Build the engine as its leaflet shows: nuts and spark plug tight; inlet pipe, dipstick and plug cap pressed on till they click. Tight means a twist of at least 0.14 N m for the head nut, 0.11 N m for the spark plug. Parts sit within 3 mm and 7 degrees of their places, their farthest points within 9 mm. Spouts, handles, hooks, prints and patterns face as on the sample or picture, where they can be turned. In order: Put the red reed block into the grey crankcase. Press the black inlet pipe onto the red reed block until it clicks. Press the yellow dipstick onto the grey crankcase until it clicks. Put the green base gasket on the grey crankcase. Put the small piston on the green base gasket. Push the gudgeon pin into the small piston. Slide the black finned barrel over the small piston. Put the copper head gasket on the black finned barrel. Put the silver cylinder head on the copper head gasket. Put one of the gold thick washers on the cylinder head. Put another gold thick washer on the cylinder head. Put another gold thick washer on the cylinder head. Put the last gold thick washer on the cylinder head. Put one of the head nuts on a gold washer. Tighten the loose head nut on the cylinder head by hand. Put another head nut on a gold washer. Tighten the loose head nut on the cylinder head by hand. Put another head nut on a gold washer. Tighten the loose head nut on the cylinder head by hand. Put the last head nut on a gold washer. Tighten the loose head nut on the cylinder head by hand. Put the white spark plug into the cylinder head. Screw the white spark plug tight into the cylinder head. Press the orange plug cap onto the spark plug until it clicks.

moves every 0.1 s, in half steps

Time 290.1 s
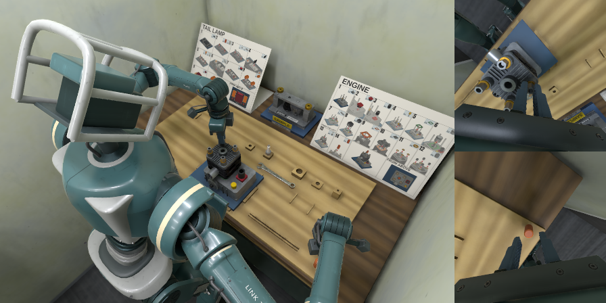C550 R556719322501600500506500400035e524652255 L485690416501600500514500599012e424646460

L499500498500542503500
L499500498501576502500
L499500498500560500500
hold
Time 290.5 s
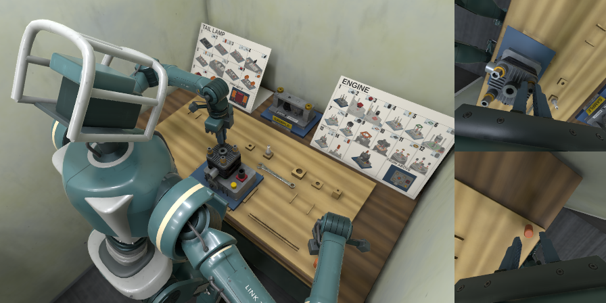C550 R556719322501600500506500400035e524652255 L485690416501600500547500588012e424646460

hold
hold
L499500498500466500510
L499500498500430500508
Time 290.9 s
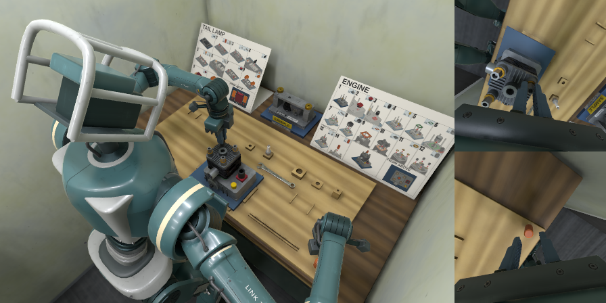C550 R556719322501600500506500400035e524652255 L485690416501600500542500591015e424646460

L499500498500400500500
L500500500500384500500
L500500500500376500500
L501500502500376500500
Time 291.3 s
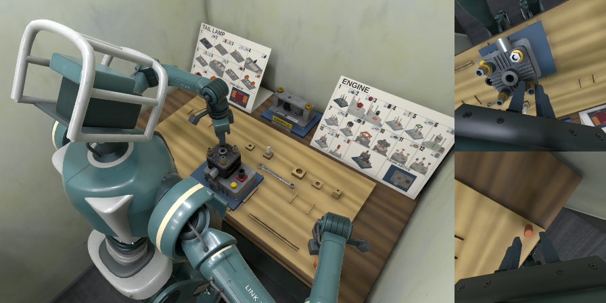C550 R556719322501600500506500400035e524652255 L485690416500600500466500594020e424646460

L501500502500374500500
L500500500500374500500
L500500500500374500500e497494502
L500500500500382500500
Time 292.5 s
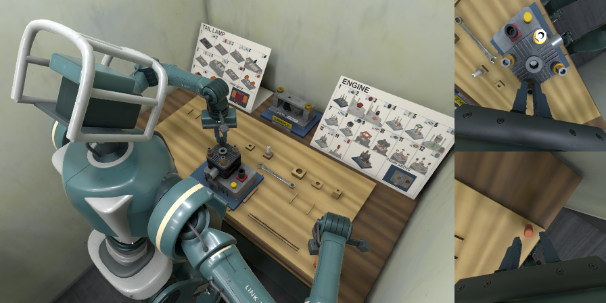C550 R556719322501600500506500400035e524652255 L485690416500600500400500499012e424645460

hold
L500500500500500500500
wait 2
L500500500500548500500
L500500500500590500500
L500500500500574500500
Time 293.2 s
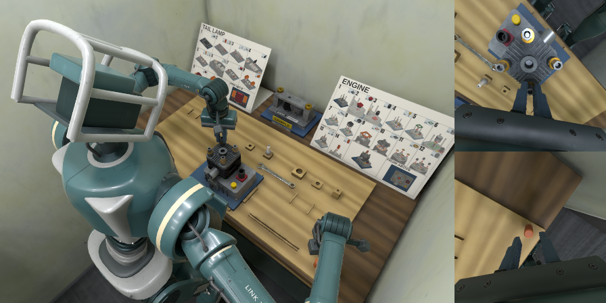C550 R556719322501600500506500400035e524652255 L485690416500600500404500529012e424645460

hold
hold
hold
L502500499500532500500
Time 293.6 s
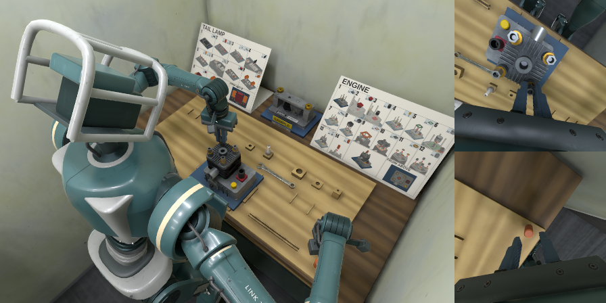C550 R556719322501600500506500400035e524652255 L485690416501600500409500540012e424645460

L502500499500560500500
L502500499500574500500
L502500499500572500500
L502500499501548502500
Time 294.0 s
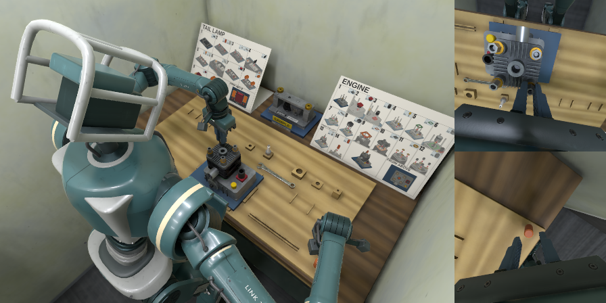C550 R556719322501600500506500400035e524652255 L485690416501600500434500575012e424645460

L502500499501522502500
hold
hold
L502500499500504500523
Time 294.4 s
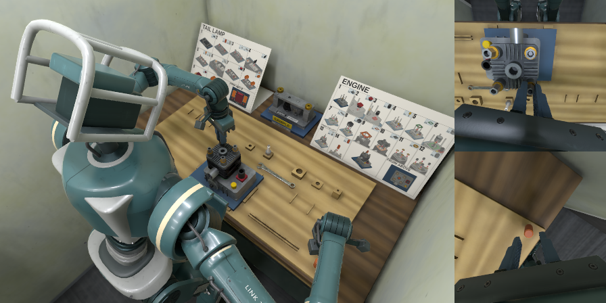C550 R556719322501600500506500400035e524652255 L485690416500600500440500580012e424645460

hold
hold
hold
hold
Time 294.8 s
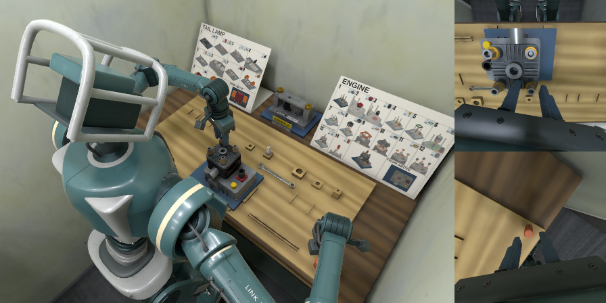C550 R556719322501600500506500400035e524652255 L485690416500600500442500581035e424645460

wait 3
L500490500
L500474500
L507466503500488500500
L520470508500468500500
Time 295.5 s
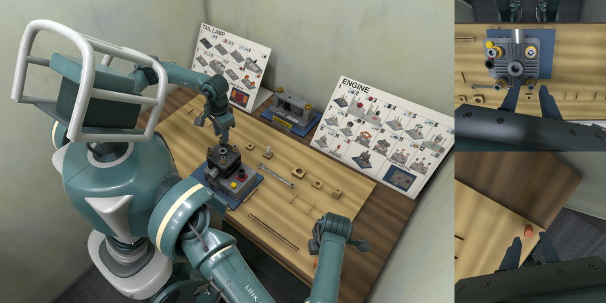C550 R556719322501600500506500400035e524652255 L485686416500600500439500580035e425643460

L538486512500444500500
L552506517500420500500
L561526523500406500500
L572540527500400500500
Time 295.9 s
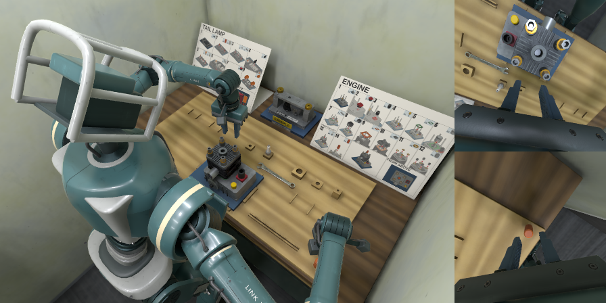C550 R556719322501600500506500400035e524652255 L495686419500600500408500539035e430642457

L581548530500400500500
L588554530500400497500
L587556531502398499500
L581554530502398499500
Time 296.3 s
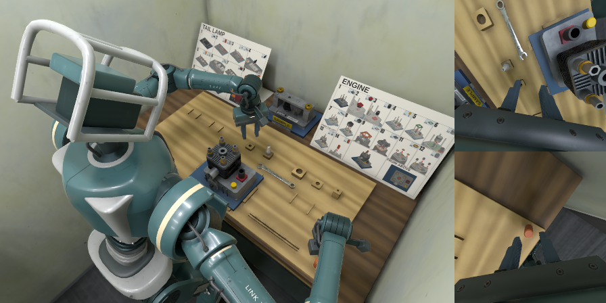C550 R556719322501600500506500400035e524652255 L512697426500600500405500469035e441646449

L574554528502402499500
L565552525502412499500
L550548518502428499500
L534548513502448499500
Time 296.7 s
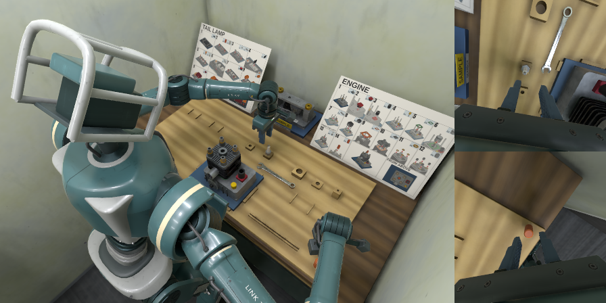C550 R556719322501600500506500400035e524652255 L526707431499600500442500419035e451650438

L520536508500468497500
L510518503
hold
hold
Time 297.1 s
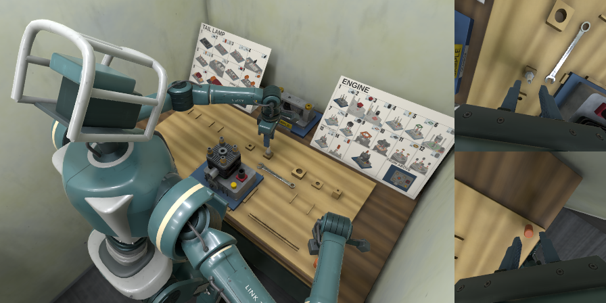C550 R556719322501600500506500400035e524652255 L528712431500600500454500411035e453653435

hold
L501510502500526500500
L501520502500550500500
L500528500500556500500
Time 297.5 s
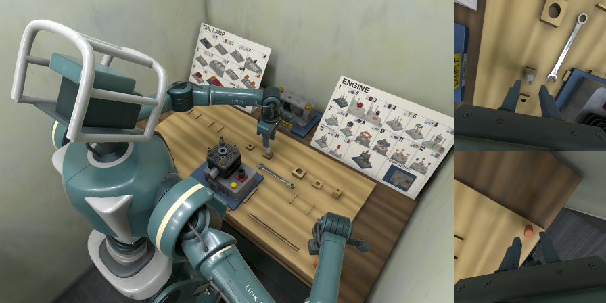C550 R556719322501600500506500400035e524652255 L528714432500600500439500420035e453653435

L500532500500544500500
L500538500500526500500
L500538500
L498540501
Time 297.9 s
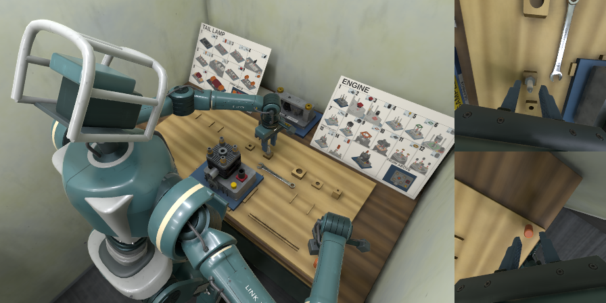C550 R556719322501600500506500400035e524652255 L528721432500600500424500435035e453657433

L500540500
L500538500
L500534500
L500520500
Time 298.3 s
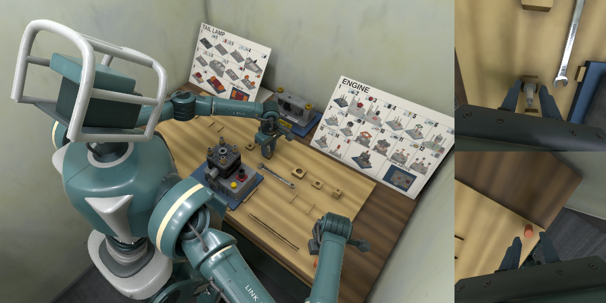C550 R556719322501600500506500400035e524652255 L528729432500600500424500435035e454661431

L500508500
hold
hold
L500500500500500500465
hold
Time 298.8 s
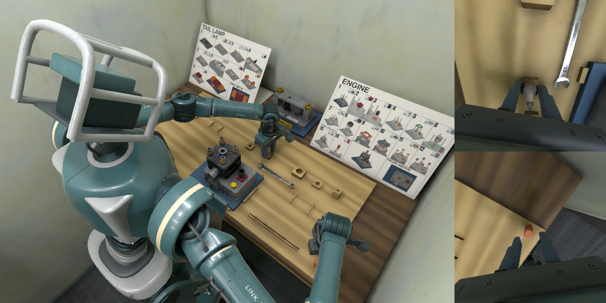C550 R556719322501600500506500400035e524652255 L528730432500600500424501435030e454661430

hold
hold
hold
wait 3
L500476500500498500500
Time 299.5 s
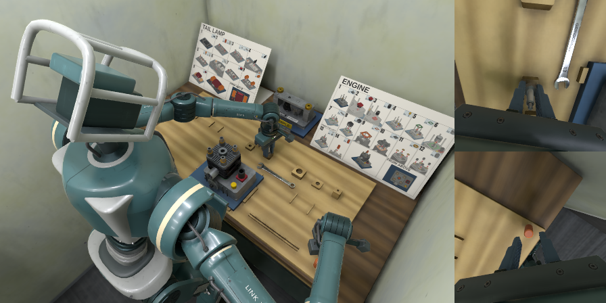C550 R556719322501600500506500400035e524652255 L528730432500600500424500435019e454661430

L500448500500490500500
L500414500500456500500
L499394498501420502500
L491386494501400502500
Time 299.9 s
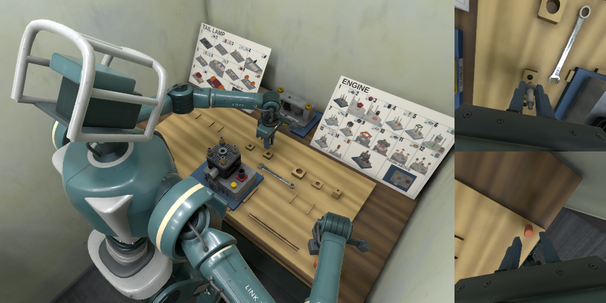C550 R556719322501600500506500400035e524652255 L528714432500600501446501416019e453654435

L481392487498396501500
L465404479498394501500
L451418469498394501500
L436432460501394502500e460486544
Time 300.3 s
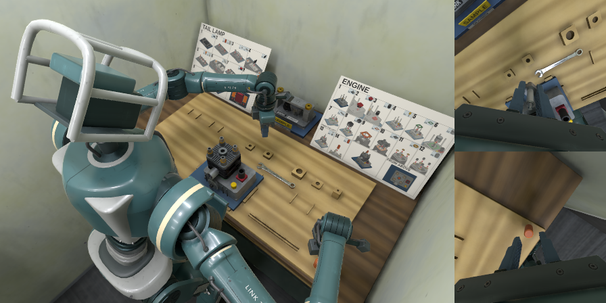C550 R556719322501600500506500400035e524652255 L522694427500600500518500402019e447645442

L426442455501398502500
L416452449500398503500
L411456446498400501500e454460538
L411464446498398501500e453440534
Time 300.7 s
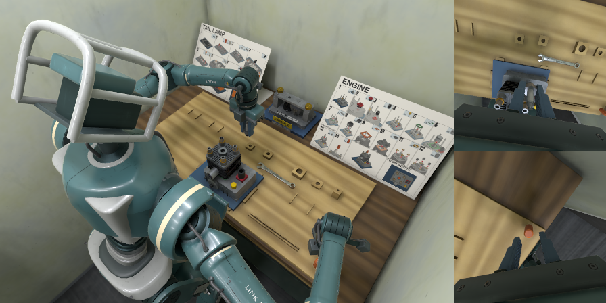C550 R556719322501600500506500400035e524653255 L505683417501600500579500438019e438641451

L414470446500396503500e456444527
L423488452498396501500e468472518
L435506458498398501500e476492515
L454526471498410501500
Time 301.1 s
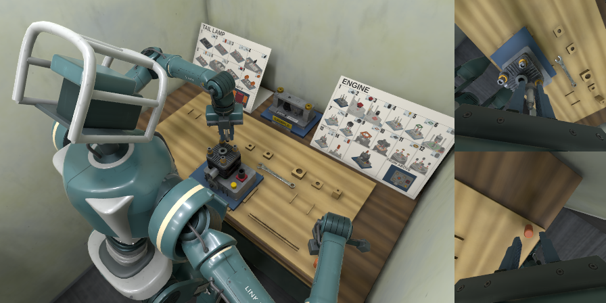C550 R556719322501600501506500400035e524653255 L489680408501600500600499507019e431633456

L474540484500430503500
L490534493500458503500
L498516497
hold
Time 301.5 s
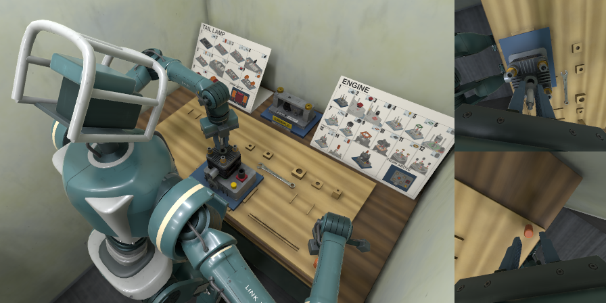C550 R556719322501600500506500400035e524653255 L485686405500600500592500540019e430635457

hold
L500510503
L500520503
L500524503
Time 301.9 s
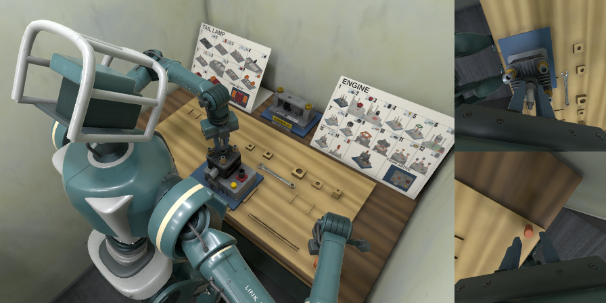C550 R556719322501600500506500400035e524653255 L485688406500600500592500540019e430637457

L500520500
L500512500
L498506501502500499500
hold
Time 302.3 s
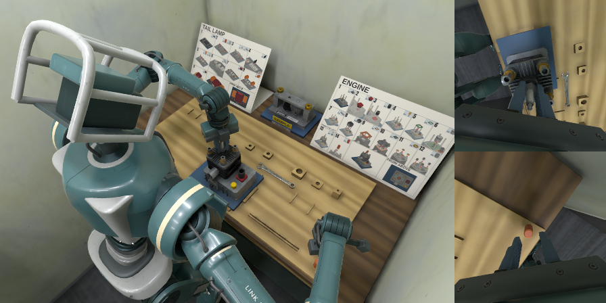C550 R556719322501600500506500400035e524653255 L485690406500600500592500539019e430638457

hold
L498502501500548500500
L498504501500598500500
L498504501500624500500
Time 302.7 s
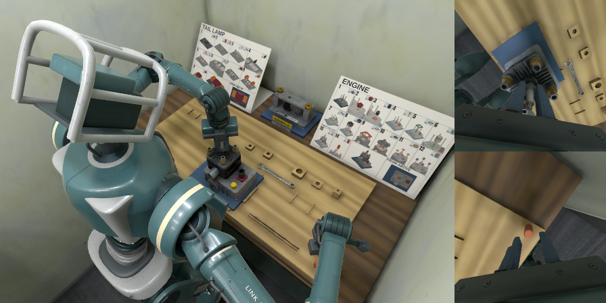C550 R556719322501600500506500400035e524653255 L486690406500600500600500498019e430638457

L498504501500626500500
L498504501500626500500
L498504501500626500500
L497504502500626500500
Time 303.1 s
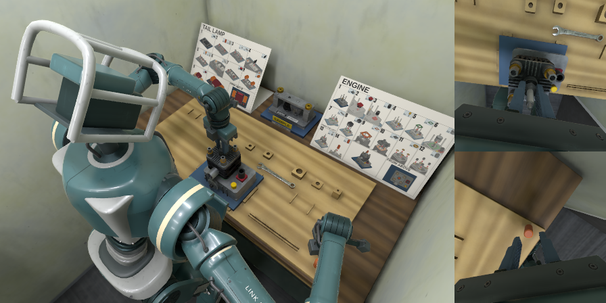C550 R556719322501600500506500400035e524653255 L486690406501600500561500421019e430640457

L497504502498626501500
L497504502498626501500
L497504502500628500500
L497504502501626502500
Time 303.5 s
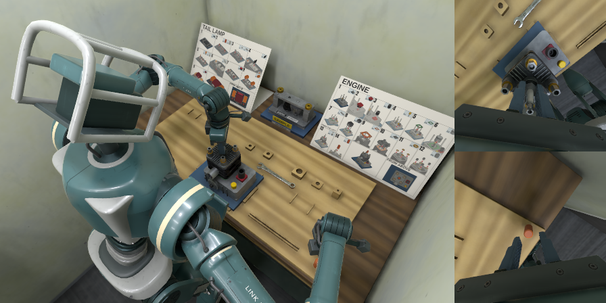C550 R556719322501600500506500400035e524653255 L486690405501600500477500403019e430641457

L497504502501626502500
L496504505500626503500
L496504505501626502500
L496504505501624502500
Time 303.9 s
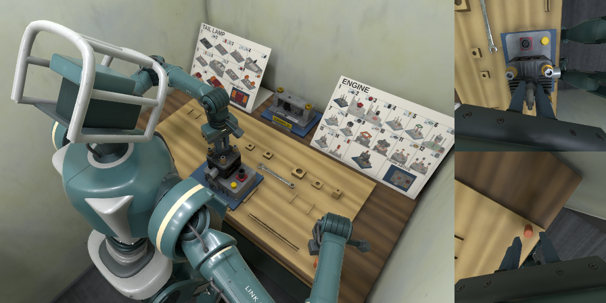C550 R556719322501600501506500400035e524653255 L486690405501600500410501456019e430642457

L496504505501624502500
L496504505501626502500
L499504506501626502500
L499504506501626502500
